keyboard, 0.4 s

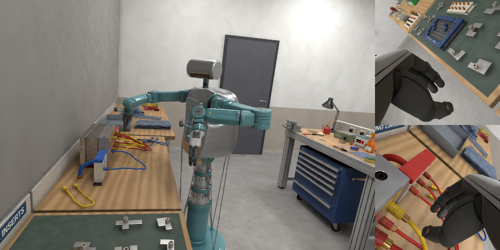R -420 448 1749, -7 100 -4, -17 2 98, 27, tips 15 26 124, 21 68 125, 4 68 125. L 54 395 1043, 0 100 0, 4 0 100, 28, tips 15 -25 124, 21 -68 125, 4 -69 125. Base. Camera 633, 2 22 98, 100 -8 0

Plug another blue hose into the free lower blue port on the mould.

R> d63 r26 w74 i1 q8 l1 thumb 0 2 0 index 0 -3 1 middle 0 -1 0
